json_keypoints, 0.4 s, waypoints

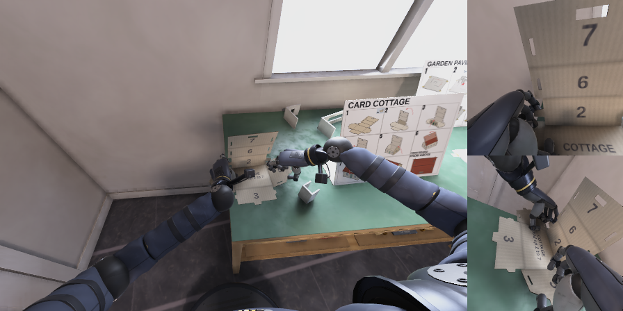R 486 -256 26, 6 8 -99, 58 81 10, 27, tips 16 18 106, 16 76 108, 6 43 74, -10 40 66, -22 39 60. L 557 -89 10, 42 -45 -79, -90 -33 -29, 27, tips 16 -17 106, 16 -76 107, 6 -43 74, -10 -40 66, -22 -39 59. Base. Head -10 49. Camera 125 -14 590, 65 -12 -75, -18 -98 0
{"right": {"points": [478.0, -265.1, 145.6, 472.2, -274.8, 23.8, 499.3, -236.6, 28.6], "thumb": [16.0, 17.7, 106.3], "index": [16.2, 76.1, 107.5], "middle": [6.1, 43.5, 74.4], "ring": [-9.7, 40.4, 66.1], "little": [-21.5, 39.2, 59.6]}, "left": {"points": [506.6, -35.3, 104.1, 535.7, -97.3, 2.8, 578.3, -81.4, 16.4], "thumb": [16.5, -17.3, 106.4], "index": [16.1, -76.4, 107.1], "middle": [6.3, -43.1, 74.2], "ring": [-9.7, -40.2, 65.8], "little": [-21.6, -39.0, 59.5]}, "base": [0.0, 0.0, 0.000], "head": [-0.177, 0.850]}

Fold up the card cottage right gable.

{"right": {"points": [479.7, -259.7, 151.2, 474.3, -268.7, 29.5, 499.5, -230.8, 34.1], "thumb": [16.8, 19.8, 105.6], "index": [16.3, 75.6, 107.4], "middle": [6.1, 43.5, 74.5], "ring": [-9.8, 39.7, 65.9], "little": [-20.5, 38.4, 59.6]}, "left": {"points": [501.3, -36.8, 99.0, 535.7, -97.3, -1.6, 577.2, -80.1, 13.4], "thumb": [14.9, -17.1, 105.5], "index": [16.1, -75.8, 106.6], "middle": [6.1, -43.4, 74.5], "ring": [-9.8, -40.1, 65.9], "little": [-21.6, -39.1, 60.1]}, "base": [0.0, 0.0, 0.001]}
